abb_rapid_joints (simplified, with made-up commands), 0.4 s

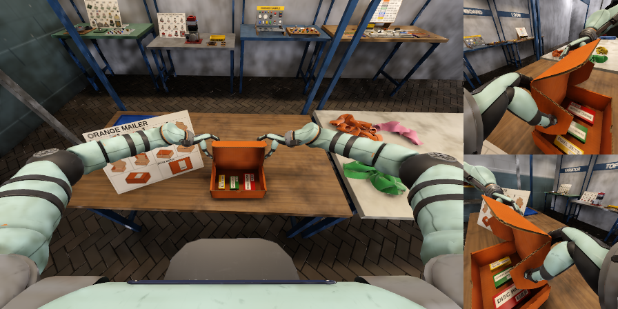R joints 56 53 -73 79 -52 39 146, 501 -124 986, -32 60 -74, 84 54 7, 53, tips 12 6 104, 18 71 105, 3 73 105. L joints 58 47 -73 79 -61 34 158, 503 66 984, -32 -59 -74, -84 54 -7, 53, tips 11 -6 104, 18 -71 105, 3 -73 105. Torso joints 372. Base. Head 0 50. Camera 82 -1 1496, 62 0 -79, 0 -100 0
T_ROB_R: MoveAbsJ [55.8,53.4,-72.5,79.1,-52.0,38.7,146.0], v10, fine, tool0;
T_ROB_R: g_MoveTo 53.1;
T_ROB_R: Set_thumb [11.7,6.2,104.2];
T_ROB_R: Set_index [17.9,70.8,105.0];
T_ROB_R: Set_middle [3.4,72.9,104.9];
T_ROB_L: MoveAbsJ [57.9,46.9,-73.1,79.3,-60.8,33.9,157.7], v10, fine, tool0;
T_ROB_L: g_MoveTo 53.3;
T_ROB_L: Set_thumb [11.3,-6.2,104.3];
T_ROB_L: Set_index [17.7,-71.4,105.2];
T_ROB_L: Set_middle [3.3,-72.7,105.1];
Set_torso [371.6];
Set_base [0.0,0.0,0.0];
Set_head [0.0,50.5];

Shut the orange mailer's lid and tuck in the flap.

T_ROB_R: MoveAbsJ [53.0,58.0,-73.3,91.1,-55.1,23.2,148.7], v150, fine, tool0;
T_ROB_R: g_MoveTo 30.1;
T_ROB_R: Set_thumb [12.8,14.1,104.2];
T_ROB_R: Set_index [17.8,64.6,105.0];
T_ROB_R: Set_middle [3.4,68.2,105.0];
T_ROB_L: MoveAbsJ [59.5,51.8,-79.9,91.2,-66.7,15.9,167.2], v150, fine, tool0;
T_ROB_L: g_MoveTo 31.2;
T_ROB_L: Set_thumb [13.1,-14.6,104.4];
T_ROB_L: Set_index [17.6,-65.1,105.2];
T_ROB_L: Set_middle [3.3,-67.8,105.1];
Set_base [0.0,-0.2,0.0];
